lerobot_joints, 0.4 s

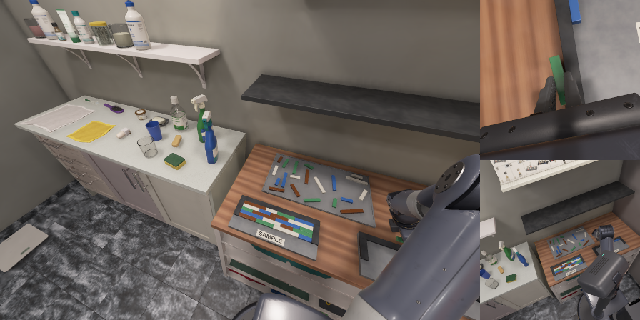R joints 19 48 88 -47 40 -80, 516 -263 877, 7 -52 -85, -99 -12 0, 15. Torso joints 504. Base. Camera 17 186 1535, 67 29 -69, 40 -92 0
{"j1.pos": 18.5, "j2.pos": 47.5, "j3.pos": 87.6, "j4.pos": -47.0, "j5.pos": 40.1, "j6.pos": -80.1, "grip.pos": 13, "t1.pos": 504.5, "forward.pos": 0.0, "left.pos": 0.0, "turn_left.pos": 0.0}

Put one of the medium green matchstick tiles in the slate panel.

{"j1.pos": 27.1, "j2.pos": 47.1, "j3.pos": 91.1, "j4.pos": -51.0, "j5.pos": 36.6, "j6.pos": -78.2, "grip.pos": 0, "t1.pos": 504.5, "forward.pos": 0.0, "left.pos": -0.1, "turn_left.pos": 0.0}
